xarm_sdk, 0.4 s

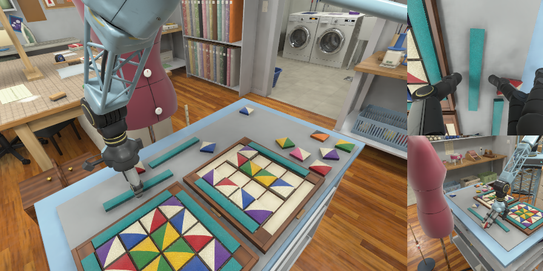R 858 -142 54, 0 0 -100, 77 -63 0, 59, tips 0 -42 176, 30 125 157, 0 41 178, -30 124 157. Base. Camera 499 240 563, 22 -78 -58, -97 -24 -5
arm.set_servo_cartesian([857.5, -142.2, 54.1, -179.9, 0.0, 50.6])
arm.set_gripper_position(330)
arm.move_thumb(0.0, -42.0, 176.0)
arm.move_index(30.3, 124.6, 156.9)
arm.move_middle(0.0, 40.5, 178.3)
arm.move_ring(-30.3, 124.3, 157.1)
base.move(0.0, 0.0, 0.0)

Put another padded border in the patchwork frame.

arm.set_servo_cartesian([856.7, -142.1, 48.1, -179.9, -0.1, 50.5])
arm.set_gripper_position(301)
arm.move_thumb(0.0, -38.5, 176.0)
arm.move_index(30.3, 123.9, 157.3)
arm.move_middle(0.0, 36.5, 178.3)
arm.move_ring(-30.3, 123.8, 157.3)
